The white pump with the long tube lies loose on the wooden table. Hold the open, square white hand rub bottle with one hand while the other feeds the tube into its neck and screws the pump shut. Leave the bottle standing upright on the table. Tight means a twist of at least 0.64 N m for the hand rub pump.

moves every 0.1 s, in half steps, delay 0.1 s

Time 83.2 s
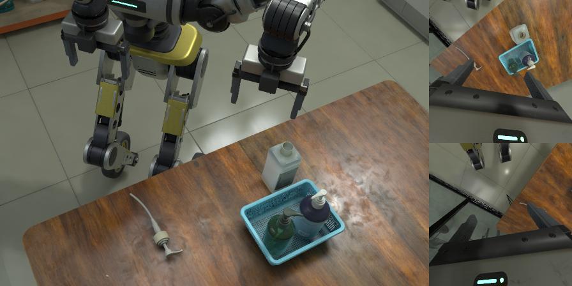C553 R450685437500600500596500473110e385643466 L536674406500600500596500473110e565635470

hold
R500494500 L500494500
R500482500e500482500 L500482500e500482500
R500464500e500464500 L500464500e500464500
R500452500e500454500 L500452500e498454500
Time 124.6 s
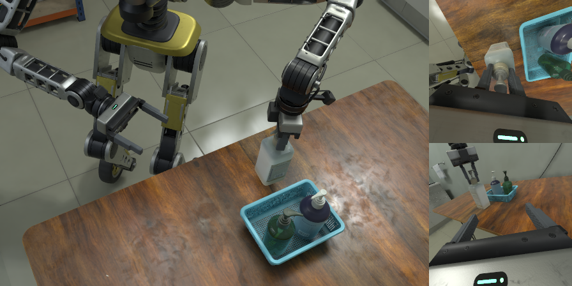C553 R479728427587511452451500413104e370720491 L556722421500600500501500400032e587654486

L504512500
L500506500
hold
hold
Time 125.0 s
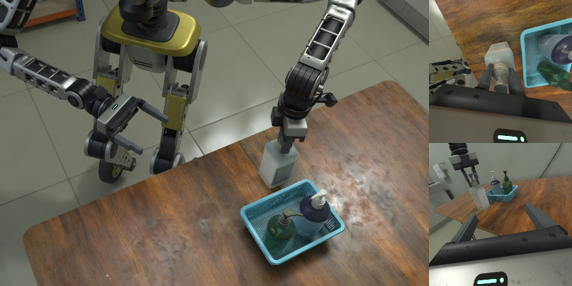C553 R479728427587511452451500413104e370720491 L557725421500600500504500400032e587654486

L500500500500500500540
L500500500502500500540
L500500500502500500540
L500500500500500500516
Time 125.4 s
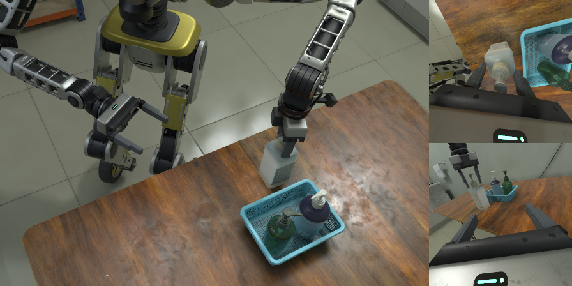C553 R479728427587511452451500413104e370720491 L557725421500600500504500400075e587654485

hold
hold
hold
L500488500
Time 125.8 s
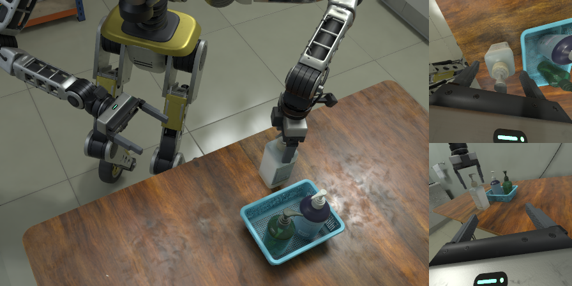C553 R479729427587511452451500413104e370720491 L557725421500600500504500400088e587654485

L500470502
L496442506
L492420510500500500508
L484414524
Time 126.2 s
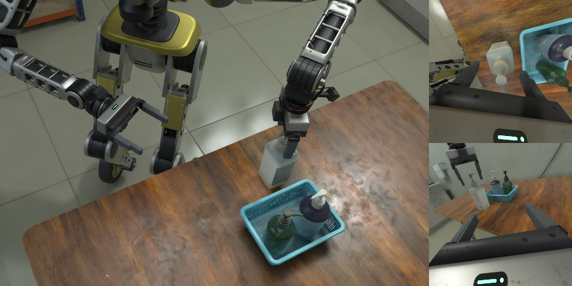C553 R479729427587511452451500413104e370720491 L557716422500600500504500400089e587653488

L478424536500500500504
L478446536
L484468526
L492486512
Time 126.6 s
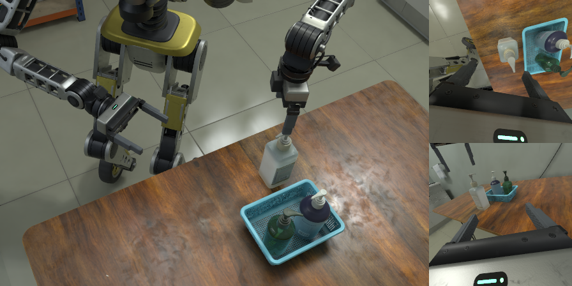C553 R479728427587510452451500413104e370720491 L553701429501600500504499400100e587650493

hold
L500500500
hold
hold
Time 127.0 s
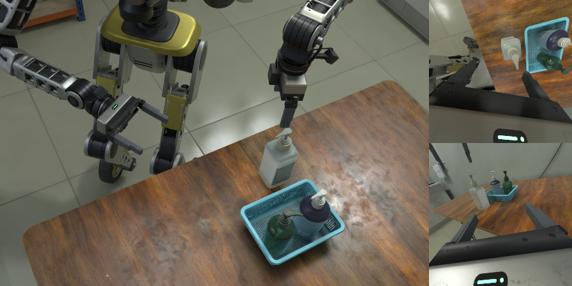C553 R479728427587511452451500413104e370720491 L552700430500600500504500400100e587650493

L500500500
hold
hold
hold
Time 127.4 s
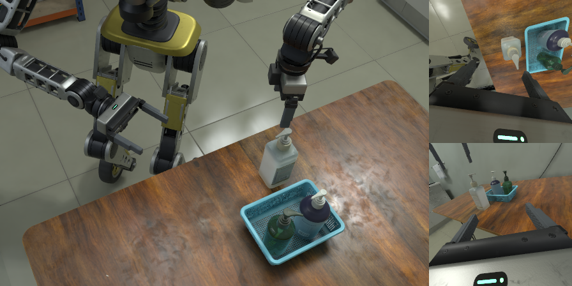C553 R479728427587511452451500413104e370720491 L552700430500600500504500400100e587650493

hold
hold
hold
hold
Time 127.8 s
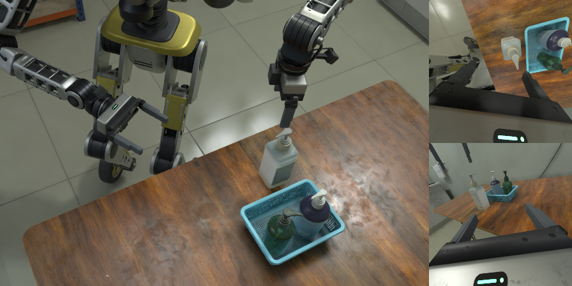C553 R479728427587511452451500413104e370720491 L552700430500600500504500400100e587650493

done
